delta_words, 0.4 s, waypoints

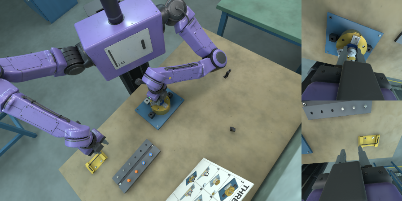R -340 767 144, 0 100 0, -60 0 -80, 40. L -79 801 373, 0 100 0, -57 0 -82, 28. Base. Camera 898, -14 90 42, 99 15 0

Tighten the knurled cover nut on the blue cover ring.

R right 0 L right 0 open 11 B500500500
